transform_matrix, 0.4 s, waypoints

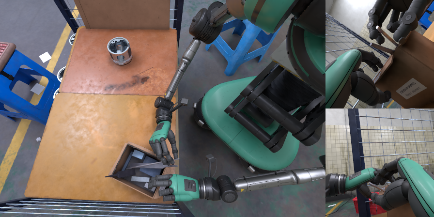R 511 -138 498, 34 90 -28, 69 -3 72, 25, tips 15 27 124, 23 66 125, 6 67 125, -10 40 66, -22 39 59. L 609 -106 463, 69 -38 -61, -29 63 -72, 53, tips 15 -13 125, 24 -81 125, 7 -81 125, -10 -40 66, -22 -39 59. Camera 565 -121 1092, -25 -28 -93, -72 69 -1
right matrix: -0.641 0.688 0.339 0.511 0.441 -0.031 0.897 -0.138 0.628 0.725 -0.283 0.498; gripper: 0.025; thumb: 0.015 0.027 0.124; index: 0.023 0.066 0.125; middle: 0.006 0.067 0.125; ring: -0.010 0.040 0.066; little: -0.022 0.039 0.059
left matrix: -0.659 -0.288 0.695 0.609 -0.675 0.634 -0.377 -0.106 -0.332 -0.717 -0.613 0.463; gripper: 0.053; thumb: 0.015 -0.013 0.125; index: 0.024 -0.081 0.125; middle: 0.007 -0.081 0.125; ring: -0.010 -0.040 0.066; little: -0.022 -0.039 0.059

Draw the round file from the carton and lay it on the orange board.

right thumb: 0.015 0.027 0.125; index: 0.023 0.067 0.125; middle: 0.006 0.067 0.126; little: -0.021 0.039 0.059
left matrix: -0.659 -0.289 0.694 0.608 -0.675 0.634 -0.377 -0.105 -0.332 -0.717 -0.613 0.463; gripper: 0.038; thumb: 0.015 -0.020 0.125; index: 0.024 -0.072 0.125; middle: 0.007 -0.072 0.125; little: -0.021 -0.039 0.059
